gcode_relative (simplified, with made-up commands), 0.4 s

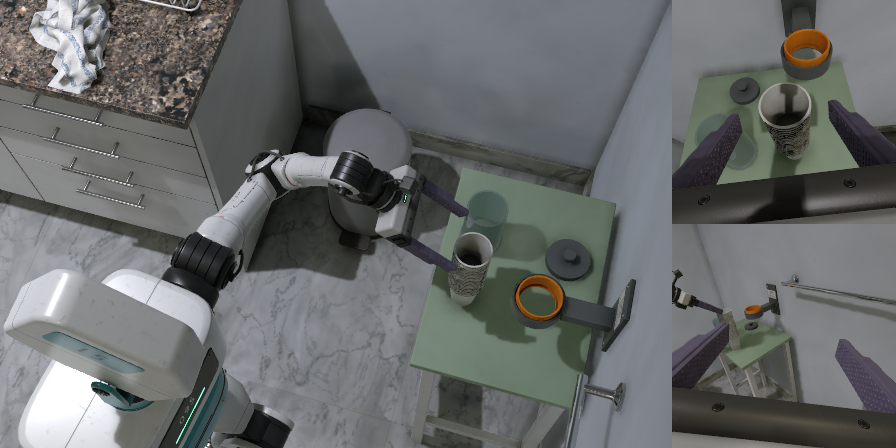R 359 -218 443, 54 81 -21, 76 -58 -28, 128. L 423 502 260, 74 12 -66, 17 -99 0, 104. Base. Camera 563 -213 1782, -21 39 -90, 91 40 -4

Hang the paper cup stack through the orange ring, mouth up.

T2 G91 G1 X13.9 Y2.0 Z-30.9
